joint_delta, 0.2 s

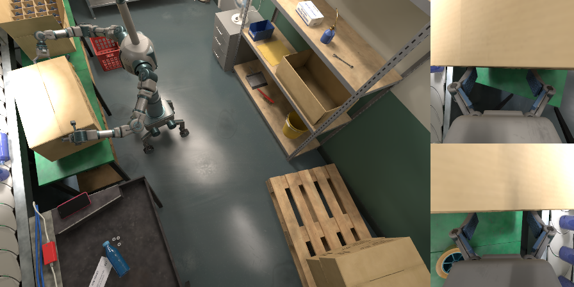R joints 68 53 -47 72 -83 74 -88, 648 -345 961, 39 55 -74, 88 0 47, 94. L joints 61 48 -31 73 -92 81 -88, 646 341 960, 39 -56 -73, -88 0 -47, 95. Torso joints 307. Base. Camera 297 1312 2307, -30 -33 -89, -85 52 10

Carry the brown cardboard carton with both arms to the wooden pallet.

R482549516600526498549496 L472542520597533507553495 B500500500
